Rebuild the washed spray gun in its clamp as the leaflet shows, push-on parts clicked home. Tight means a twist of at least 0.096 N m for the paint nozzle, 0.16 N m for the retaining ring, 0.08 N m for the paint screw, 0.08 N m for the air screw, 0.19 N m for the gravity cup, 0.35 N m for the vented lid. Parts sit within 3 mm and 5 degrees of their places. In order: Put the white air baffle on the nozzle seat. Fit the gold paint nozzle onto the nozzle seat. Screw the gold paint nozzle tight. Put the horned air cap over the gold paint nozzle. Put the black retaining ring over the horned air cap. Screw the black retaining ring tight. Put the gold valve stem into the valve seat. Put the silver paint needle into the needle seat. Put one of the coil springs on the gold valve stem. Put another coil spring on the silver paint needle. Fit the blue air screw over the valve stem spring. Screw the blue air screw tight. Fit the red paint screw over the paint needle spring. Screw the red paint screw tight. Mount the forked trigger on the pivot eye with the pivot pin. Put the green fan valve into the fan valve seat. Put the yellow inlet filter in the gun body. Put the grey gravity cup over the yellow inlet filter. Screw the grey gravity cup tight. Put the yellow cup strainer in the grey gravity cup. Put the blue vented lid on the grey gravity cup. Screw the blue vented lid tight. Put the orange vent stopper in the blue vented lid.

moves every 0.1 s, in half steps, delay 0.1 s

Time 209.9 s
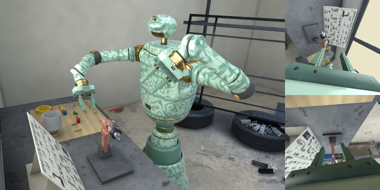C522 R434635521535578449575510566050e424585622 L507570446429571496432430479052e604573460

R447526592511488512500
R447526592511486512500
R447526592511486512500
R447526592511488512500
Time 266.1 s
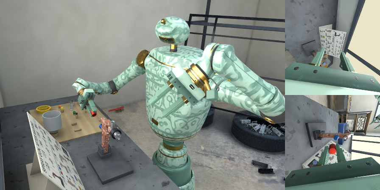C522 R449629497550530419533407486022e457634600 L514570400429571497431430479052e611573412

R537480446465500485500
R528482458465500485500
R519484472468500487500
R510492485480500492500
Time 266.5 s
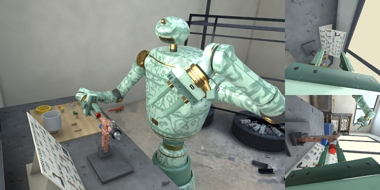C522 R455624487553503415523403511022e466643590 L514570399429571497431430479052e611573412

hold
hold
R501498502500500500500
R504498498
R510500490
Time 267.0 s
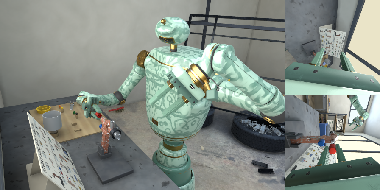C522 R455624486552499415521403514022e468644589 L514570399429571497431430479052e611573412

R515500481
R519498476
R518498474
R514498479
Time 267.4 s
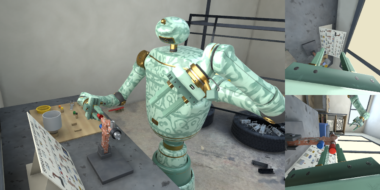C522 R459624482553499415521403514022e469645586 L514570399429571497431430479052e611573412

R512498484
R510498485
R509500486
R510500488500498500500
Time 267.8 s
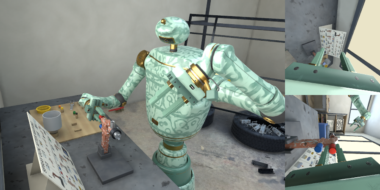C522 R461624479552499415522403514022e469645583 L514570400429571497431430479052e611573412

hold
hold
R506498494
R504498498
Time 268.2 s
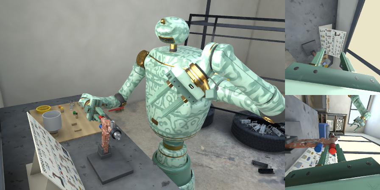C522 R461624479553499415521403515022e469645583 L513570400429571497431430479052e611573412

R504498498
hold
R505500497
hold
R505502497
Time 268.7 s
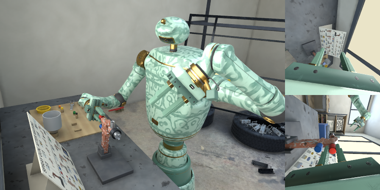C522 R461624479553499415521403514022e469645584 L514570400429571497431430479052e611573412

R504502495
R502502495
R502500495
R502500495
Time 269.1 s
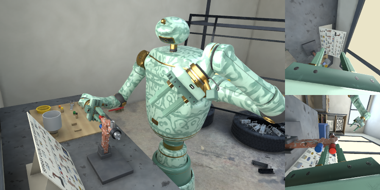C522 R461624479553499415521403515022e469645583 L514570400429571497431430479052e611573412

R502498495
hold
hold
R504496495
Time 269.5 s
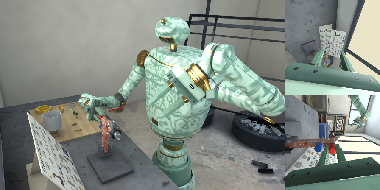C522 R460624479553499415521403514022e469645583 L514570400429571497431430479052e611573412

R505496497
R505498497
hold
hold
R506498499
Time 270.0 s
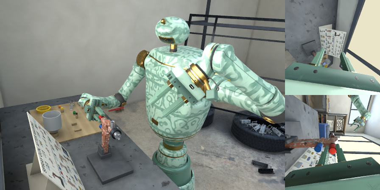C522 R460624479553499415521403514022e469645583 L514570400429571497431430479052e611573412

R509498500
hold
R506500499
R506502499
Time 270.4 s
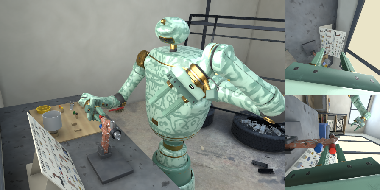C522 R461624479553499415522403514022e469645584 L514570400429571497431430479052e611573412

R505502497
R503502496
R503502496
R502502495
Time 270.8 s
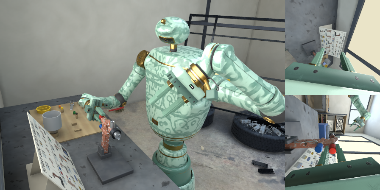C522 R461624479553499415521403515022e469645584 L514570400429571497431430479052e611573412

R499502494
hold
R502498495
R502496495
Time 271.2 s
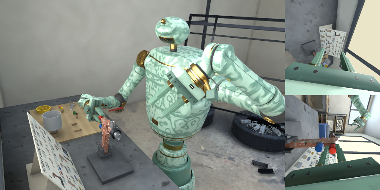C522 R460624479553499415521403515022e469645583 L514570400429571497431430479052e611573412

hold
R503496496
R505496497
R506496499
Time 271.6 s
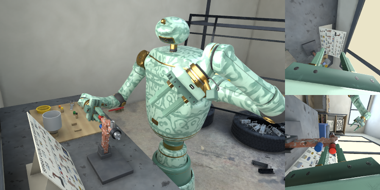C522 R460624478553499415521403514022e469645583 L514570399429571497431430479052e611573413

R505498502
R506498503
R509498504
R506500503
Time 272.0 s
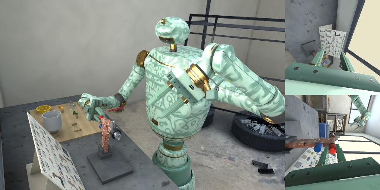C522 R461624478552499415522403514022e469645583 L513570399429571497431430479052e611573412

hold
hold
hold
R504500500
R501500497
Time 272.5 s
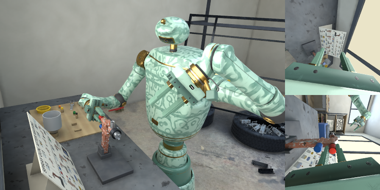C522 R461624478552499415521403514022e469645583 L514570399429571497431430479052e611573412

hold
hold
hold
R504500498
R503500496
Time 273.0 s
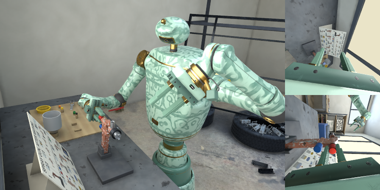C522 R461624478553499415521403514022e469645582 L514570400429571497431430479052e611573412

hold
hold
hold
R504500498506500494500
R504498498525500462500
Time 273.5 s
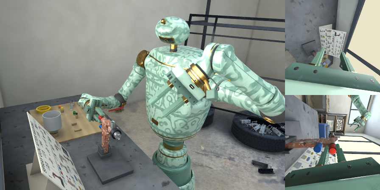C522 R461624478553499415520403513022e469645583 L514570400429571497431430479052e611573413

R505496497546500428500
R504496495555500412500
R506494494556500409500
R506496494558500408500
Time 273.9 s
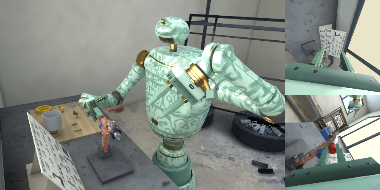C522 R461624478553500415461411476022e463641587 L513570400429571497431430479052e611573412

R506496494557500406500
R505496493555500407500
R505498493555500407500e470468511
R504498491555500407500e467466511
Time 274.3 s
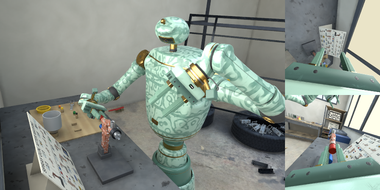C522 R461623478553500415418473449022e456635591 L513570400429571497431430479052e611573413

R502498490557500406500
R502498490558500408500
R501498488557500406500
R499498489557502406500e489488497
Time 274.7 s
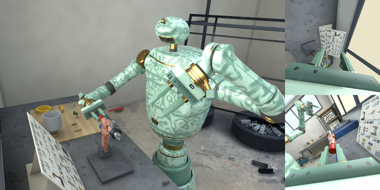C522 R461624478554499416428552454022e450628593 L514570400429571497431430479052e611573413

R499496489558502408500e498498492
R501496488558502408500e499498494
R501496488557502406500e497498495
R502496490557502406500e499500494
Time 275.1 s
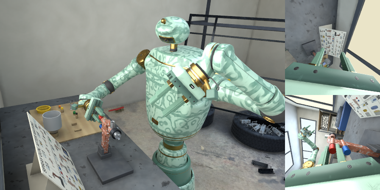C522 R461624477554500416484598490022e450627593 L514570400429571497431430479052e611573413

R502496490556502409500e502502495
R504498491557502406500e504504495
R504498491557502406500e501502497
R504500491557502406500e499502498
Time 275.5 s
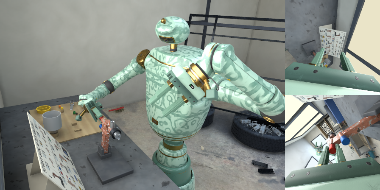C522 R461624477554500416550581532022e450627593 L514570400429571497431430479052e611573413

R503500494557502406500e501502497
R503500494558502408500e504504498
R502500495558502408500e504504498
R502500495557502406500e502504499
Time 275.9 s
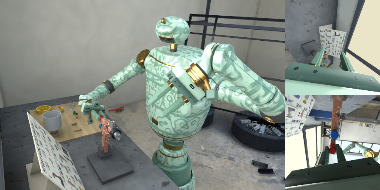C522 R461624477554500416584512553022e450627594 L514570400429571497431430479052e611573413

R501500497553502413500e504504498
R499500498533502446500
R498500501
R496500502503502496500
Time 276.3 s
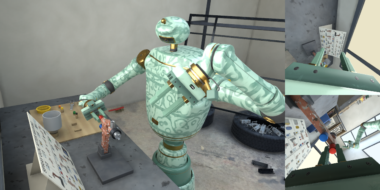C522 R461624478554500416579465550022e450627594 L514570399429571497431430479052e611573413

hold
hold
R497500499498502501510
R499500498495502507500
R501500497479500536500
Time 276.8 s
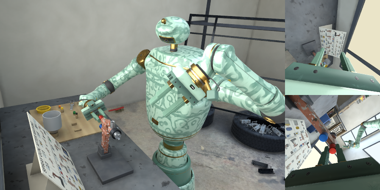C522 R461624478553499415579465550032e450628594 L514570400429571497431430479052e611573413

R501498497459500567500
R499498498448500582500
R500500500446500585500
R500500500446500585500
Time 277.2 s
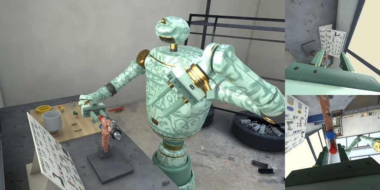C522 R460624477553499415582524552032e455634591 L514570399429571497431430479052e611573413

R500498500447500587500
R500498500447500587500
R500498500448500585500
R500498500448500585500
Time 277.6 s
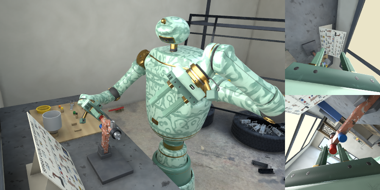C522 R460624477553500415544585528032e461639587 L514570399429571497431430479052e611573413

R502496499448500585500e532526474
R502496499446500585500
R503498501446500585500
R503498501448500585500
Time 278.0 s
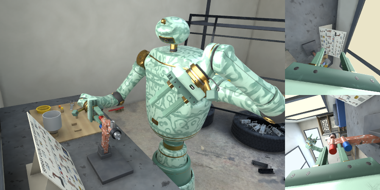C522 R460623477553499415482598488032e468644582 L514570399429571497431430479052e611573412

R503498501446500585500
R501496502446500585500e529514473
R501498502448500585500
R503500501448500585500
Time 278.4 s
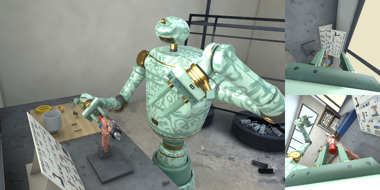C522 R460623477553499415429555455032e474647576 L514570399429571497431430479052e611573413

R503500501448500585500
R503500501448502585500e529508473
R503498501446502585500
R503498501447500587500e527506470
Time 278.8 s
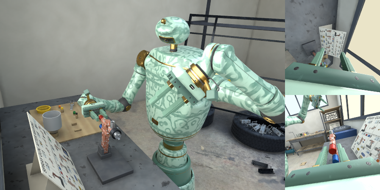C522 R461623477553499415417482448032e480649571 L514570399429571497431430479052e611573413

R503500501447500587500
R503502501446500585500
R503502501448500585500e524502473
R503500501448500585500
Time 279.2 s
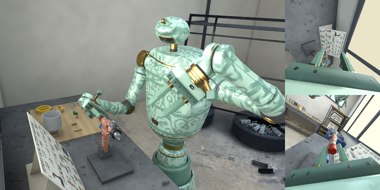C522 R461623477553499415452418470032e485650565 L514570399429571497431430479052e611573413

R503500501451500578468
R501500502469500548500
R500500500494500510500e507498492
R500500500521500466500
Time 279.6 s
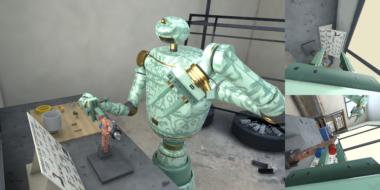C522 R461623477553499415494400497022e488649561 L514570399429571497431430479052e611573412

R500498500543500432500
R500498500553500417500e478502527
R500498500556500414500
R498500501555500412500
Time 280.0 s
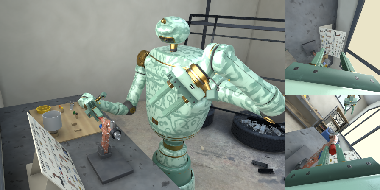C522 R461623477553499415448421468022e483650567 L514570400429571497431430479052e611573413

R498500501555500412500e477496526
R497500499556500414500
R497500499555500412500
R497502499555500412500
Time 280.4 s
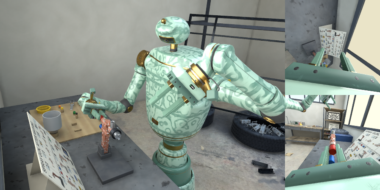C522 R461623477553500415416487447022e478648573 L514570400429571497431430479052e611573413

R498502501554500415500e475492525
R498502501555500412500
R498502501555500412500
R498502501555500412500
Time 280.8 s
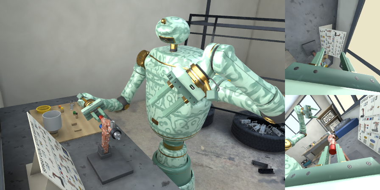C522 R460623477553500415432560457022e472646578 L514570399429571497431430479052e611573412

R500502500555500412500e476486522
R500502500553500413500
R501502502553500413500
R501502502553500413500
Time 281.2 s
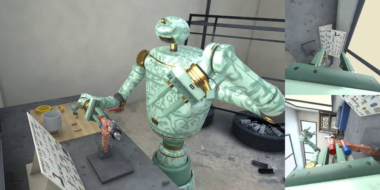C522 R460624476553500415488599492022e466643583 L514570399429571497431430479052e611573413

R501500502553500413500
R501500502552500414500
R501500502552500414500
R501498502553500413500
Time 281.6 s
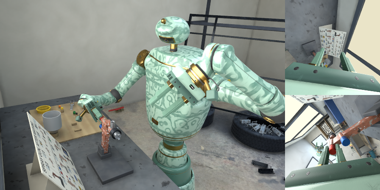C522 R461624476553500415550581531022e460638588 L514570399429571497431430479052e611573413

R501498502553500413500e477478517
R501498502552500414500
R501496502552502415500
R501496502552502415500
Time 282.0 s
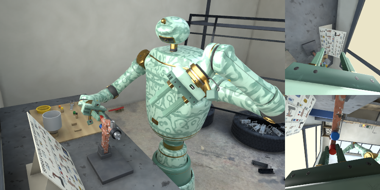C522 R461625477554500416583516553022e454632592 L514570400429571497431430479052e611573413

R499496503552500414500
R498494501552500414500
R498494501550502419500
R498496501530502450500
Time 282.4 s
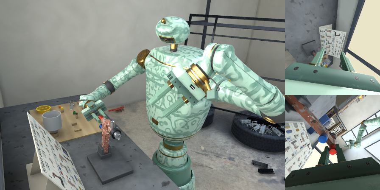C522 R462624477554500416570443544022e449625594 L514570400429571497431430479052e611573413

hold
R496496500501502497500
hold
hold
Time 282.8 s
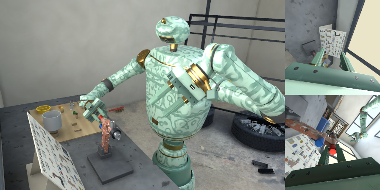C522 R462624477554500416560429538022e448624594 L514570399429571497431430479052e611573413

R496496500496502502510
R496496500493502508500
R500500500474500541500
R502500499454500575500
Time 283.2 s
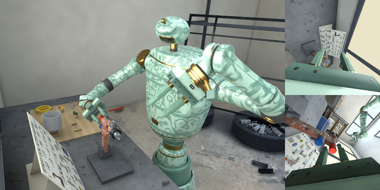C522 R461624477553499415564435541032e449626594 L514570399429571497431430479052e611573413

R500500500445500588500
R500500500444500591500
R499500498442500592500
R499500498442500592500
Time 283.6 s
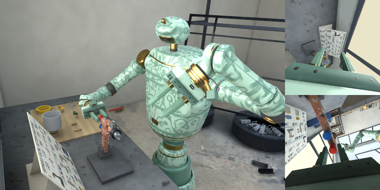C522 R461624477553500415584508553032e455633591 L514570399429571497431430479052e611573413

R500500500444500591500
R500498500442500592500
R500496500442500592500
R500498500444500591500
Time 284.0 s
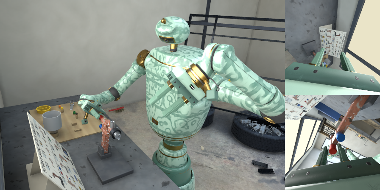C522 R460624477553499415552579532032e462639587 L514570399429571497431430479052e611573413

R502498499444500591500
R502498499442500592500
R503496501442500592500
R503496501444500591500e531520472
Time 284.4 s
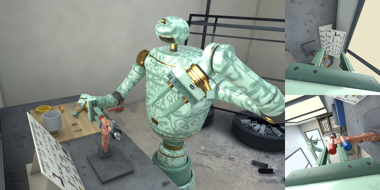C522 R460624476553499415486599490032e468644582 L514570399429571497431430479052e611573413

R503498501444500591500
R503498501444500591500
R503498501444500591500
R503498501444500591500e530512471
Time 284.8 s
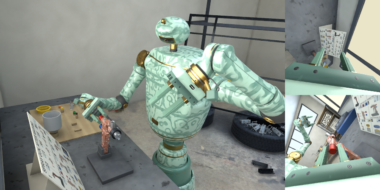C522 R461623477553500415429555456032e474647576 L514570399429571497431430479052e611573413

R501498502442500592500
R503500501442500592500
R503500501442500592500e530506471
R503500501444500591500
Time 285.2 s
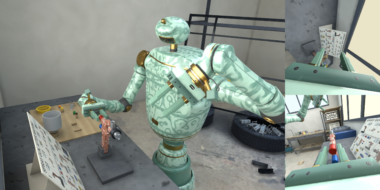C522 R461623477553500415418475449032e481649570 L514570399429571497431430479052e611573413

R503500501444500591500
R501502502443500589500e527502470
R501502502442500592500
R503502501446500585468
